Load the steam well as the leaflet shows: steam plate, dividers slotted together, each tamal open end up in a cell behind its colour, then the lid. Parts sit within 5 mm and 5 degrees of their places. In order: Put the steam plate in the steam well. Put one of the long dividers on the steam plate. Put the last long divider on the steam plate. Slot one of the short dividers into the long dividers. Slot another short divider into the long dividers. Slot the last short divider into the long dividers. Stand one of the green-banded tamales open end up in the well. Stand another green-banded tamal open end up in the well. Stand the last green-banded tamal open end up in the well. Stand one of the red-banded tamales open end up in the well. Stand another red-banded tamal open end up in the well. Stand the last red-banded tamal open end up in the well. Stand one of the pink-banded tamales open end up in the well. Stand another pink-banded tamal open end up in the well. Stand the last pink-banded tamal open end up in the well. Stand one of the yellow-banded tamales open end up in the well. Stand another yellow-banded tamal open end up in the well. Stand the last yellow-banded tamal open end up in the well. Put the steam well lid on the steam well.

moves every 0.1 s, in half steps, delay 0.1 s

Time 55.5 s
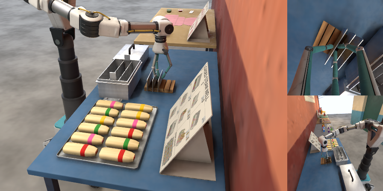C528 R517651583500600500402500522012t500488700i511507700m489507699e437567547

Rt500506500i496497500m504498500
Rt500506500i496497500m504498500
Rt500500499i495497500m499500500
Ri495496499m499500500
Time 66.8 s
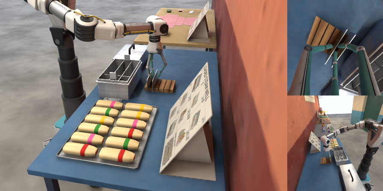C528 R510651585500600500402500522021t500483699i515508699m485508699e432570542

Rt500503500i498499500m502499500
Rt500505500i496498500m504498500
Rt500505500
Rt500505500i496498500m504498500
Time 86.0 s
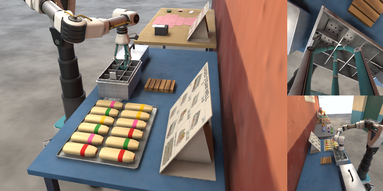C528 R467645604501600499478499402004t500491699i506505698m494505699e421568529

R500460503t500494501i510504501m493503500
R500430503i510504501
R497406503i502501501m498501500
R497396503i499499501
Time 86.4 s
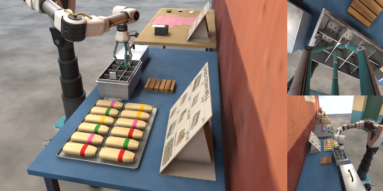C528 R467640604501600499478499402020t500484699i515509699m487508699e422565529

R497400503
R497422503
R500446503
R500472503
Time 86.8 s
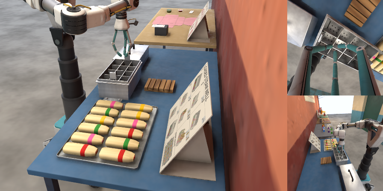C528 R467624604501600499478499402020t500484699i515508700m486508699e424558528

hold
hold
hold
hold
B502493497
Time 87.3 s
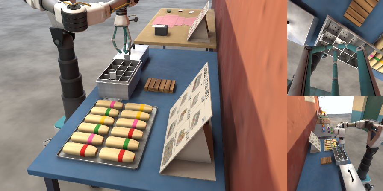C528 R467621604501600499478499402020t500484699i514508700m486508699e424556528

B506479493
R497498497 B510463488
B512450484
B514442481
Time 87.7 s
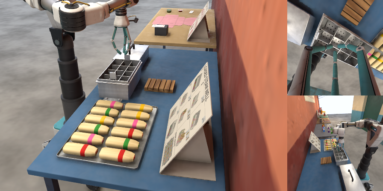C528 R466620598500600498477498403020t500484699i514508700m486508699e421556519

B515439480
B515443480
B513451483
B510463486
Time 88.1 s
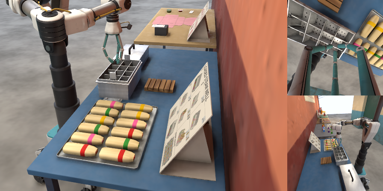C528 R458621564501600499471500404020t500484699i514508700m486508699e409556491

B507477491
hold
hold
hold
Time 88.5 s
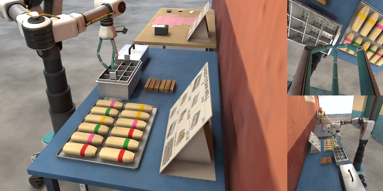C528 R454621551501600500469500405020t500484699i514508700m486508699e406556481

hold
R497498495500500500500
hold
hold
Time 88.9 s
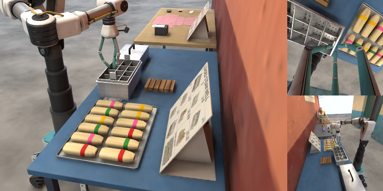C528 R456620554500600498469498405020t500484699i514508700m486508699e406556481

hold
hold
R499498504
hold
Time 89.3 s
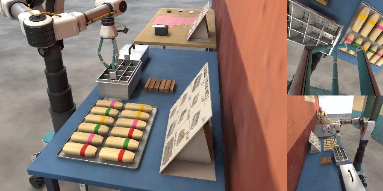C528 R455620552500600499469499405020t500484699i514508700m486508699e405556480

hold
R503502490500506500500t500499500m499500500
R508506472500512497500t500493500i505503500m494503500
R517516443500524497500t500488500i510506500m489506500
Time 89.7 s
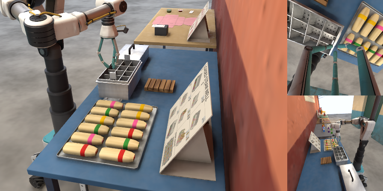C528 R455621551500600499468499405021t500483700i515508700m486509699e404556480

R522522419500534494500t500484500i514508500m486508500
R528528403500544494500t500487500i512507500m488507500
R530528394500546494500m493504500
R533530391500548494500
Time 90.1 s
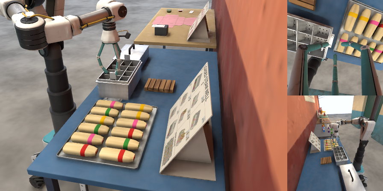C528 R459624540502600499453500412054t500466700i529517700m471517699e398557476

R533530391501548493500
R531530390501548493500
R531530390501548493500
R533530391501548493500
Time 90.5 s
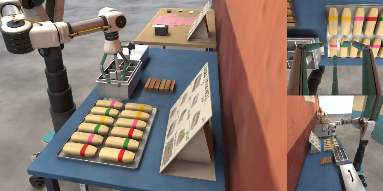C528 R464629521505600498430502429060t500464700i531518700m469518699e389558471

R533530391501546493500
R533530391502546491500
R531528390502546491500
R531530390502548491500
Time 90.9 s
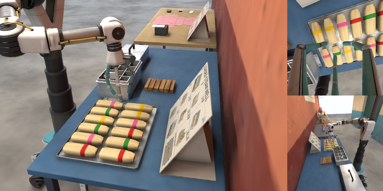C528 R471636500508600498412507453060t500464700i531518700m469518699e382560468

R533530391502548491500
R533530391504548493500
R533530391504548493500
R533530391504546493500
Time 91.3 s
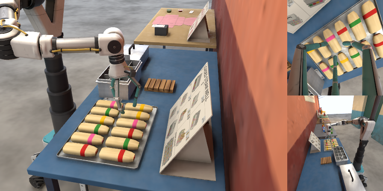C528 R477641481512599498403511480060t500464700i531518700m469518699e380562468

R531530393504546493500
R531528393504546493500
R529526398504544493500
R523520417504536493500
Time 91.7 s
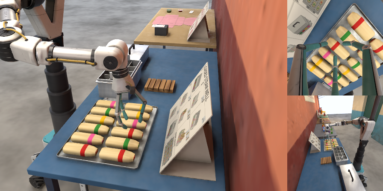C528 R482646464514599497401514504060t500464700i531518700m469518699e383564470

R515516442501526493500
R508506470
hold
R501498498498502499500
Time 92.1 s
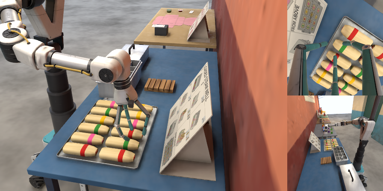C528 R485649452517599497404517521060t500464700i531518700m469518699e385565471

hold
hold
R499496504
R497502503
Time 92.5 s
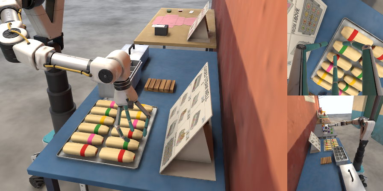C528 R485649451517598496404518522060t500464700i531518700m469518699e386565471

R496516505
R496534502
R496552502
R496554502t500505500i495497500m504497500
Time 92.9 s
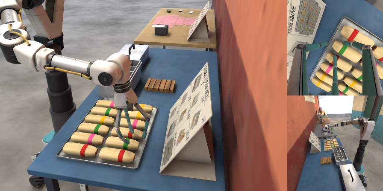C528 R485653452517598496404518522060t500464700i531518700m469518699e386566472

R496550502499500502500
R497532503t500505500i495497500m504498500
R499516504i496498499m503499500
Rt500506498i491496497m509496498
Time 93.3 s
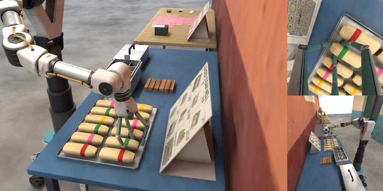C528 R485661451516599496404517522050t500469700i528515700m471515699e387570474

Rt500506498i489495497m511495498
Rm510496498
Rt500496502i499502501m502502501
Rt500495502i498503501
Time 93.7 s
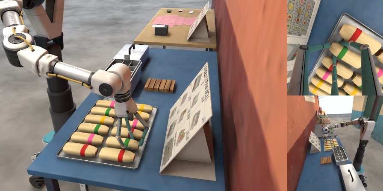C528 R485662452516599496404517522044t500475698i527512699m473513699e387570474

Ri498503501m503502501
Ri497503500
Ri496502500m504501500
R499490502m504501499
R499476502i495502500m505501499
R499456502
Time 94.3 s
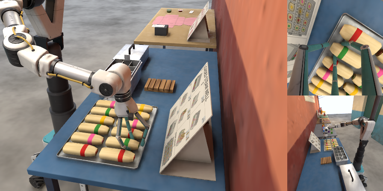C528 R485661452516599496404517522049t500470700i528515700m472515700e387570474

R500438503i494500499m506500499
R496426505m506499499
R486422507i493499498
R465426510i493498498m506498498
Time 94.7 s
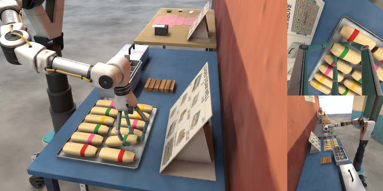C528 R485653451517598496404517522050t500470700i528517701m473517700e386567472

R442432516i493498498m507498498
R423448519i493498498m507498498
R417462521i493498498m507498498
R422478520i493497498
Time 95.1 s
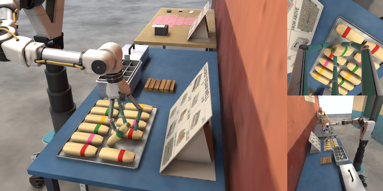C528 R477642453517598495404518522049t500470700i527516700m473516700e376562467

R432488518m508498499
R450494515502500501500t500505500i499500500m502501500
Ri500501500m500501500
Rt500505500
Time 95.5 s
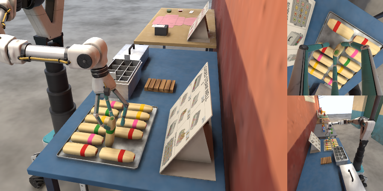C528 R465640456517598495404518522047t500472700i527515699m473515699e364560463

R500500503t500501500i498499500m502500500
Rt500504499i493496499m508496499
R500498503t500507497i489494497m512494497
hold
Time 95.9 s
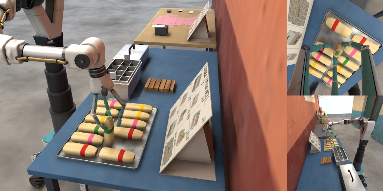C528 R464640456517599496404517522044t500477699i527514699m472515699e363560463

Rt500503499
hold
Ri490498498
hold
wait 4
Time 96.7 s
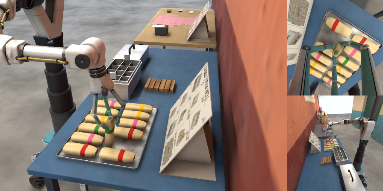C528 R464640456517599496404517522037t500483697i526512699m473512699e363560463

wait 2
R499482502
R499468504t500504498i484495496m516494496
R498452512t500507498i481493495m519493495
R498444524i481493495m520493495
R497432550
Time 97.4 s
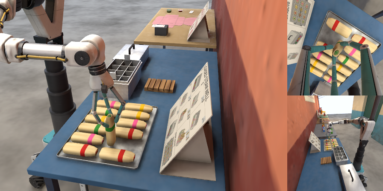C528 R464637457517599496404517522033t500487696i526510698m474509699e363559463

R498424577
R497422602
R496424615
R494430624e518480500
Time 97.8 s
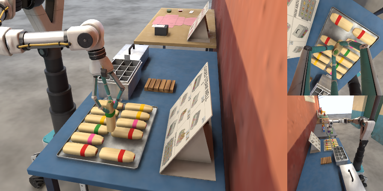C528 R464625467517598496404518522030t500489695i526508698m474508699e363556462

R494434627e527482502
R493440628e531484503
R493446631e543488508
R493450631
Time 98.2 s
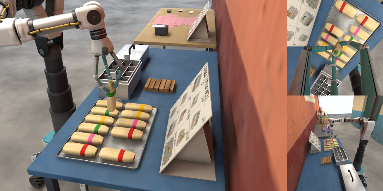C528 R463614487517598495404518522030t500489695i526508698m474508699e367553463

R495454635
R495460635
R494464637
R494468637
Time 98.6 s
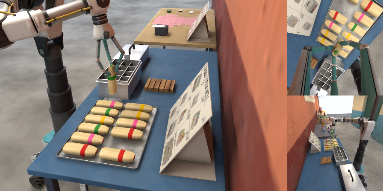C528 R463606512517598495404518522030t500489695i526508698m474508699e381551466

R492472638
R494476639
R494480639
R494486639501500498500e588480551
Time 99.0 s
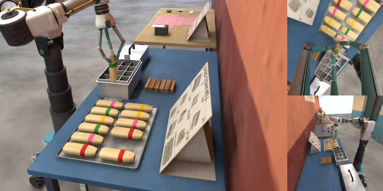C528 R462602532517598496404517522030t500489695i526508698m474508699e392551471

R494490639e588466557
R493494641e589468565
R491498640
R493502641e587480583
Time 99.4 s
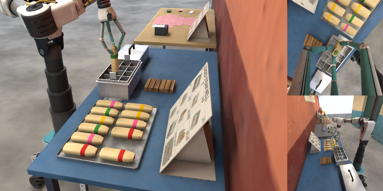C528 R461601555518598496404518522030t500489695i526508698m474508699e409546482

R492508638e584472590
R492512638e580476594
R492518638e575492601
R492522638
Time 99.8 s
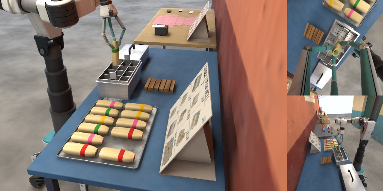C528 R460602578517598496404518522030t500489695i526508698m474508699e424542497

R494524637
R493528631
R494528621
R495526598
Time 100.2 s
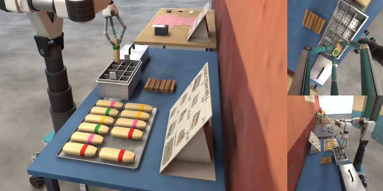C528 R459607603517598496404518522030t500489695i526508698m474508699e438544521

R496518570
R497510540
hold
hold
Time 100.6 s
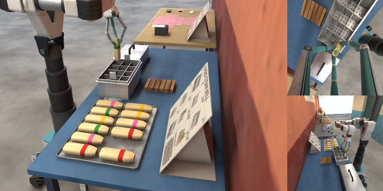C528 R459610614517598496404518522030t500489695i526508698m474508699e440545529

hold
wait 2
R497498500
R496498499
hold
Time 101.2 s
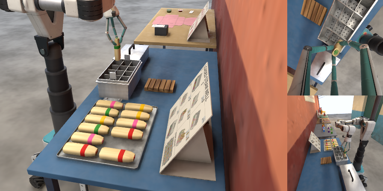C528 R459611615518598496404518522030t500489695i526508698m474508699e440546529

hold
hold
hold
R495522506
R492550509498500499500
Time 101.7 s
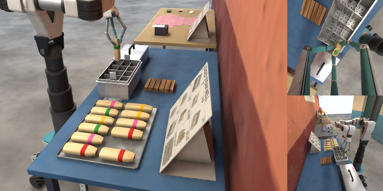C528 R459611614518598496404518522030t500489695i526508698m474508699e440546529

R492582509
R495598506
R497594503
R499580502
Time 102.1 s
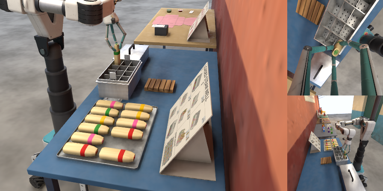C528 R458622615518598496404519522030t500489695i526508698m474508699e440551530

R499554502
R497534503
hold
R499504502
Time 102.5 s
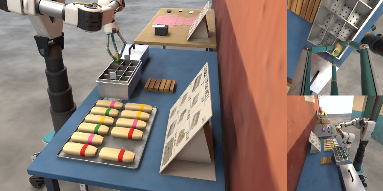C528 R458633615518598496404519522030t500489695i526508698m474508699e439557530

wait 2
R502502501i490498498m510498498
Ri500500501m501500500
Rt500499500i501501500m499501500
R502500501t500498500i501501500m499501500
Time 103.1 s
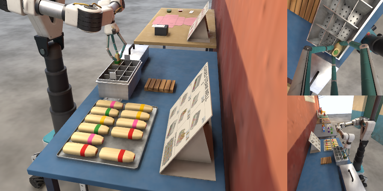C528 R458634615518598496404518522032t500489695i527508699m473508699e439558530

Rt500497500i501501500m499501500
Rt500497500i502502500m498501500
R500500503t500484502i507508500m494507500
R500496503t500482503i506509500m494509500
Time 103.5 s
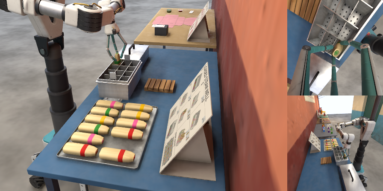C528 R458634615518598496404518522039t500485695i530510699m470510699e439558530

R500484503t500486503i502506501m498507501
R497468503t500492502i500503501m500503501
R499450502i498500501m502500501
R497440497t500497500i498500500
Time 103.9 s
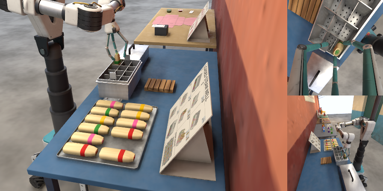C528 R458631615518598496404519522061t500466699i534519700m467518700e439557530

R501438474500500497500
R499444446498500496500t500499500
R500452411498500493500
R500458387498500493500
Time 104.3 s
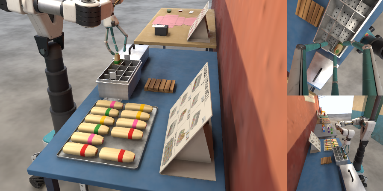C528 R459621608520598495405521522060t500464699i532518700m468518700e438550522

R500468371498500493500
R498476364497500492500
R499486362497500492500
R499492362497500492500
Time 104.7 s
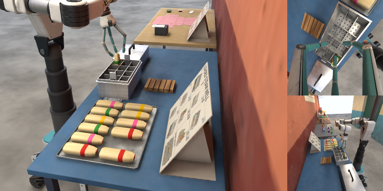C528 R459616588524597495406525522060t500464699i532518700m468518700e430547507

R501500364497500492500
R499508365498500490500
R499518365498500490500
R500526368497500492500
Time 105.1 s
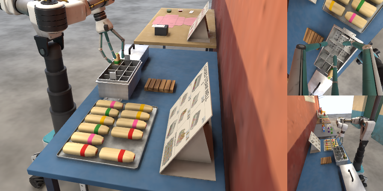C528 R459617564530595494407530521060t500464699i532518700m468518700e415545486

R501536369497500492500e376504415
R501544372497500492500
R500554374497500492500
R500562379497500492500
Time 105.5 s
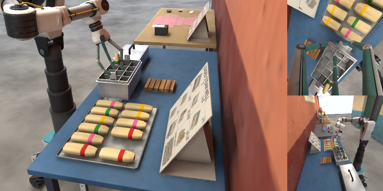C528 R460624539535593493409535521060t500464699i532518700m468518700e389547469

R499572384497500492500
R501578391497500492500
R499586399497500492500e412522477
R499586412498500493500
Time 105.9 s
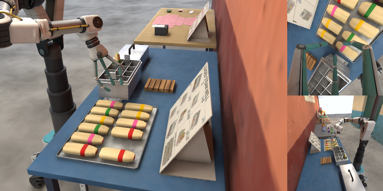C528 R460635522538592491410539520060t500464699i532518700m468518700e376551464

R499572433500500494500
R499552455
R500528479500500497500
R499512492
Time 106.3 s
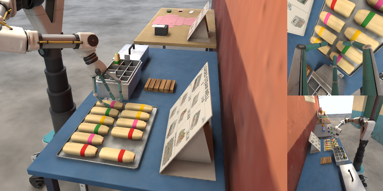C528 R460647510541591491411542520060t500464699i532518700m468518700e366554463

R499502502498500499500
hold
hold
hold
